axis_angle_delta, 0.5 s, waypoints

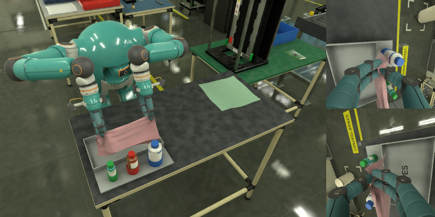R 638 -217 174, 37 0 -93, -93 8 -37, 0, tips 0 -22 144, 12 -8 142, -12 -8 143. L 643 -27 177, 37 0 -93, 93 -8 36, 0, tips 0 5 146, 12 -5 148, -12 -6 147. Base. Camera 1265 -288 798, -67 34 -66, 45 89 1

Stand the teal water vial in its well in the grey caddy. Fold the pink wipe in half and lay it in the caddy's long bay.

right position: 0.3 -0.7 0.0; rotation: -0.54 -0.76 -0.37 0.3; thumb: 0.0 0.7 -0.3; index: 0.0 -0.3 -0.2; middle: 0.0 -0.4 -0.2
left position: 0.4 -0.6 0.0; rotation: -0.62 -0.77 -0.12 0.4; thumb: 0.0 -1.9 -1.0; index: 0.0 1.4 -0.7; middle: 0.0 1.6 -0.7
base: 0.0 0.0 0.0
